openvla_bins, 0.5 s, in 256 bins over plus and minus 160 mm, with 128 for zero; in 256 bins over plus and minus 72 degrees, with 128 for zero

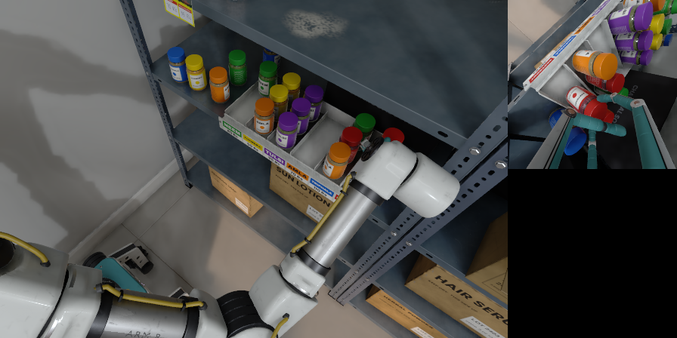R 285 -24 813, 7 -17 98, 35 -92 -19, 65, tips 0 54 154, 16 8 200, -39 22 200. Base. Camera 1573, 0 -52 -85

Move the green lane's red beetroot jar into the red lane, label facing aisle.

130 128 134 128 128 128 73 128 128 128 128 128 128 128 128 128 128 128 128
